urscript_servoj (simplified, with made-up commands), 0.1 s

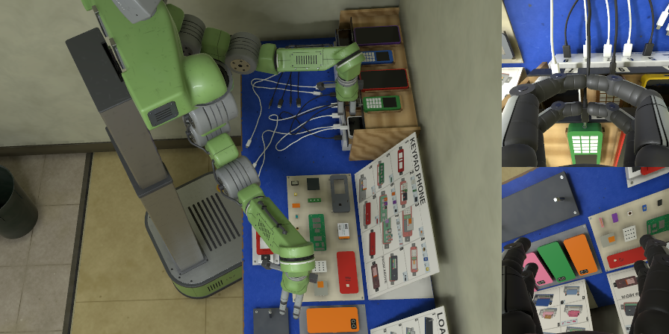R joints 88 -19 80 54 64 -153 -69, 98 -601 1006, 0 0 -100, 70 71 0, 126, tips 18 -74 147, 18 74 147, -18 74 147, -18 -74 147. L joints -38 32 30 39 137 122 56, 537 -154 960, 4 -2 -100, 50 87 0, 0, tips 18 7 130, 18 -5 130, -18 -9 130, -18 10 129. Torso joints 788. Base. Camera -124 -968 2527, 17 44 -88, 88 -47 -6
right: servoj([1.5300, -0.3339, 1.3888, 0.9499, 1.1229, -2.6677, -1.1998])
right: rq_move(0)
right: set_thumb([0.018, -0.074, 0.147])
right: set_index([0.018, 0.074, 0.147])
right: set_middle([-0.018, 0.074, 0.147])
right: set_ring([-0.018, -0.074, 0.147])
left: servoj([-0.6572, 0.5670, 0.5207, 0.6852, 2.3977, 2.1355, 0.9709])
left: rq_move(255)
left: set_thumb([0.018, 0.007, 0.130])
left: set_index([0.018, -0.005, 0.130])
left: set_middle([-0.018, -0.009, 0.130])
left: set_ring([-0.018, 0.010, 0.129])
set_torso([0.788])
set_base([0.000, 0.000, 0.0000])

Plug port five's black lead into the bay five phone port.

right: servoj([1.5294, -0.3326, 1.3877, 0.9494, 1.1222, -2.6672, -1.1997])
left: servoj([-0.6558, 0.6124, 0.4885, 0.6584, 2.4101, 2.1145, 0.9819])
left: set_thumb([0.018, -0.003, 0.123])
left: set_index([0.018, 0.010, 0.120])
left: set_middle([-0.018, 0.006, 0.120])
left: set_ring([-0.018, -0.004, 0.121])
set_base([0.000, 0.000, -0.0003])
